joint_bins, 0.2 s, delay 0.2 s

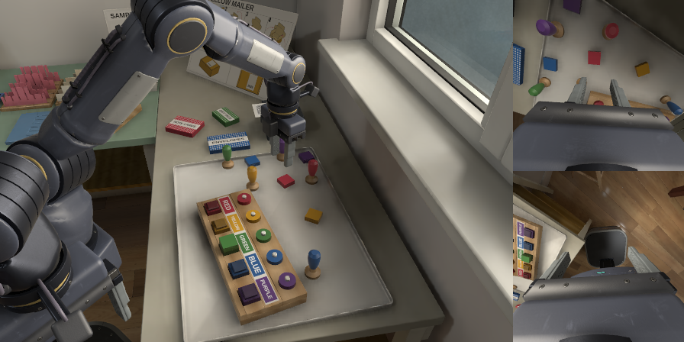R joints -58 35 -19 92 -4 68 43, 373 56 251, 0 0 -100, 0 -100 0, 110. L joints 26 33 -60 87 29 56 -17, 232 637 113, 0 0 -100, 95 -30 0, 44. Torso joints 484. Base. Camera 680 20 688, -50 59 -63, 77 64 -2

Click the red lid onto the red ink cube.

128 128 128 128 128 128 128 255 130 133 127 127 134 126 125 102 128 128 128 128
